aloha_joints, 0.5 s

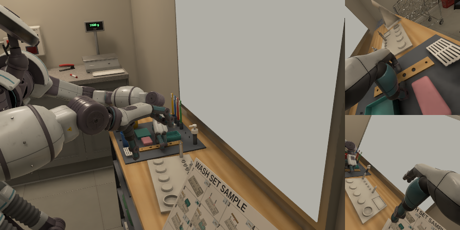R joints 117 102 -83 132 99 -30 -4, 568 -373 349, 39 25 -88, 75 46 47, 119, tips 21 -14 152, 30 130 154, 6 130 155. L joints 67 52 -47 99 90 -69 -52, 665 227 8, 0 0 -100, -12 99 0, 24, tips 24 -28 134, 25 -89 135, 8 -55 93. Torso joints 436. Base. Camera 488 -1261 762, 16 92 -36, 98 -19 -5
[1.170, 0.906, -0.828, 1.730, 1.577, -1.210, -0.913, 0.20, 0.024, -0.028, 0.134, 0.025, -0.089, 0.135, 0.008, -0.055, 0.093, 2.038, 1.786, -1.450, 2.299, 1.724, -0.523, -0.076, 1.00, 0.021, -0.014, 0.152, 0.030, 0.130, 0.154, 0.006, 0.130, 0.155, 0.436, 0.000, 0.000, 0.000]

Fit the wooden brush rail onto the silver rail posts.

[1.170, 0.908, -0.828, 1.730, 1.577, -1.210, -0.913, 0.14, 0.024, -0.033, 0.134, 0.025, -0.084, 0.135, 0.008, -0.055, 0.093, 2.038, 1.786, -1.449, 2.300, 1.724, -0.524, -0.075, 1.00, 0.021, -0.014, 0.152, 0.030, 0.130, 0.154, 0.006, 0.130, 0.155, 0.436, 0.000, 0.000, 0.000]
